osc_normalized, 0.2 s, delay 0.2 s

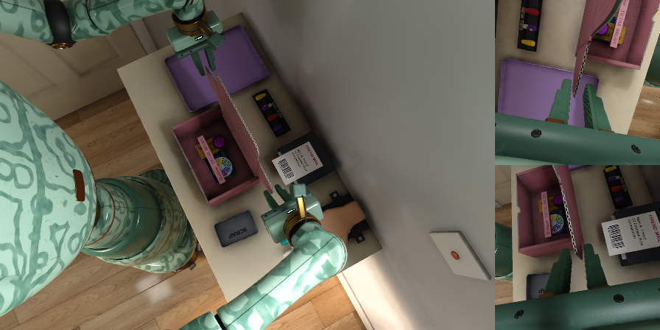R 505 -78 184, -18 64 -74, 96 26 -1, 18. L 417 249 207, 5 -26 -96, -97 -25 1, 17. Base. Camera 430 -154 897, 4 21 -98, 98 -22 0

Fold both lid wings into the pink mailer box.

[-0.003, 0.022, -0.030, 0.000, 0.000, 0.000, 0.75, 0.000, -0.006, -0.033, 0.000, 0.000, 0.000, 0.76, 0.000, 0.000, 0.000]
